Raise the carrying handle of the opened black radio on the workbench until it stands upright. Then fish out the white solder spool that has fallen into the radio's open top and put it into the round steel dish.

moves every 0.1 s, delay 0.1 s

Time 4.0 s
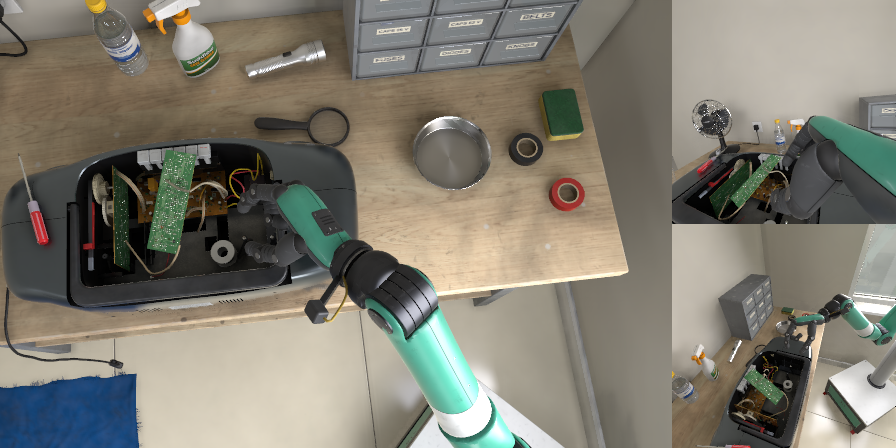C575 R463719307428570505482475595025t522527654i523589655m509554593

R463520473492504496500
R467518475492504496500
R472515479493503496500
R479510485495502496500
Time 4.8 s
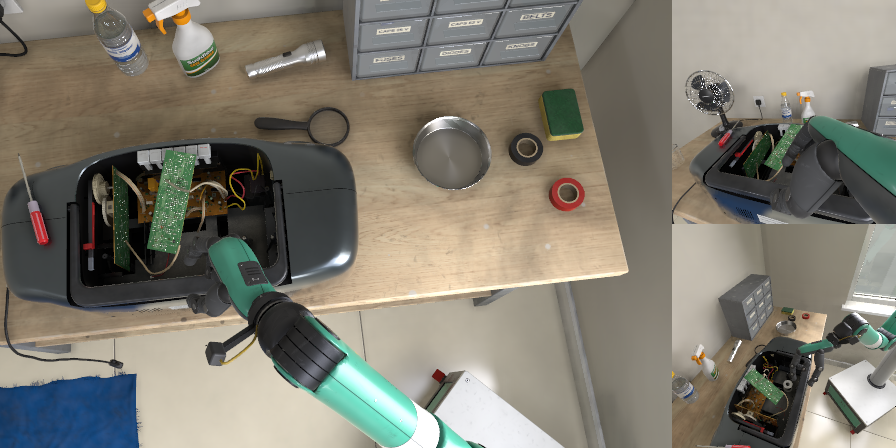C575 R443730291436577498489493599025t522527654i523589655m509554593

hold
R495511498
R490521496
R489525496
R490523498t500505500i500497500
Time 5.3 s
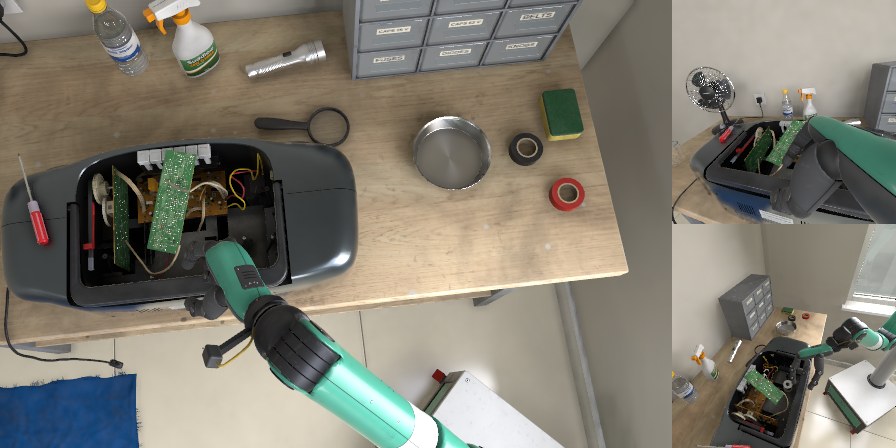C575 R440735290436577498488493599025t522527654i523589655m509554593

R492519499t500507500i500495500
R495515499t499507500i500494500
R498508500t499506500i500494500
Rt500501499i500498499
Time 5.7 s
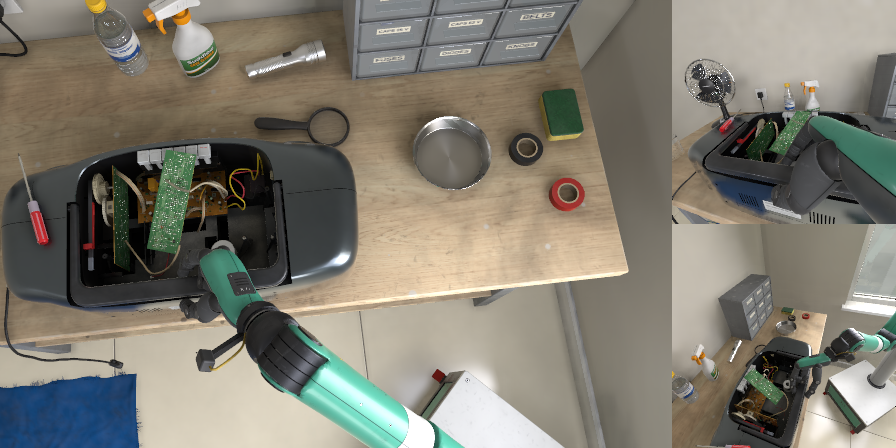C575 R437744290436577498488493599017t522533654i523585655m509554593

Rt501506498i501493498m500500498
Rt501512497i502488497m500500496
R500501499t501514496i502486497
Rm500500496
Rt501513497m500500496
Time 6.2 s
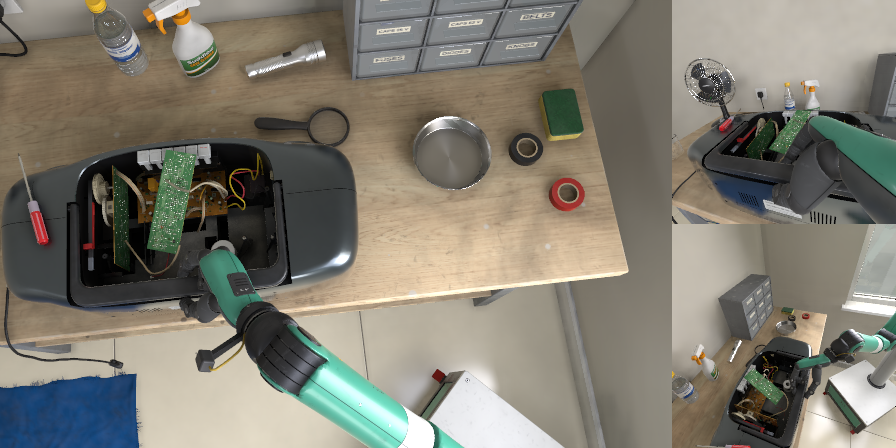C575 R437744290436577498489493599014t522535653i523584655m509554589

Rm500500496
R500500500m500500496
R500497500499499500500
R500492501498499500500m500500496
